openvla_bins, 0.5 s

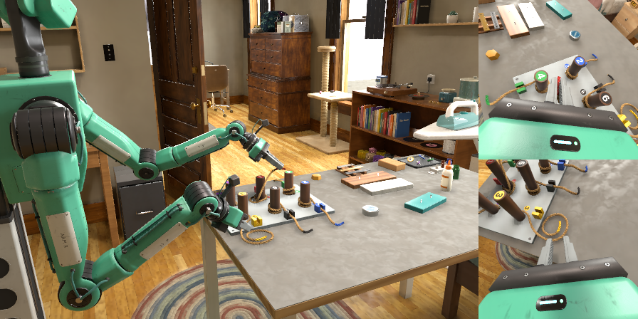R 11 194 1156, 52 45 73, 74 19 -65, 22. L 150 23 1472, 78 62 2, -22 31 -93, 6. Base. Camera 1420, -3 -95 -31

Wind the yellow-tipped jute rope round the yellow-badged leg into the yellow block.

128 128 128 128 128 128 51 77 129 207 128 121 127 0 128 128 128
